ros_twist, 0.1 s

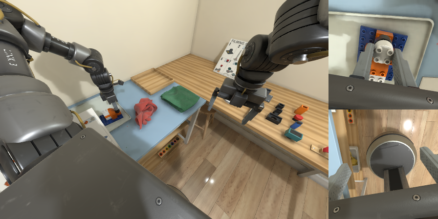R 456 -12 263, 0 0 -100, 0 -100 0, 110. L 351 552 78, 0 0 -100, -41 -91 0, 30. Base. Camera 117 43 570, 57 36 -74, 54 -84 0

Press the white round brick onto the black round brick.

right_twist: {linear: {x: 0.000, y: 0.000, z: 0.000}, angular: {x: 0.00, y: 0.00, z: 0.00}}
right_gripper: {position: 0.110}
left_twist: {linear: {x: 0.000, y: 0.000, z: -0.024}, angular: {x: 0.00, y: 0.00, z: 0.00}}
left_gripper: {position: 0.000}
cmd_vel: {linear: {x: 0.000, y: 0.000}, angular: {z: 0.00}}
